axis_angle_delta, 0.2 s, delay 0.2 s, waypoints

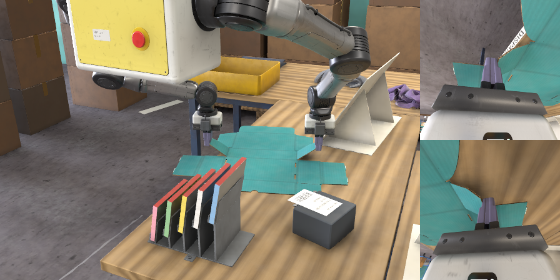R 575 -221 888, 0 0 -100, 37 -93 1, 0. L 433 129 887, 0 1 -100, 37 -93 -1, 0. Base. Camera -806 -699 1535, 77 51 -40, 54 -84 -3

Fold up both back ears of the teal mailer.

right position: -1.1 2.6 1.8; rotation: 0.78 0.58 0.23 0.3
left position: 1.0 -2.7 1.9; rotation: -0.96 0.08 -0.26 0.7; gripper: 0.0
base: 0.0 0.0 0.0
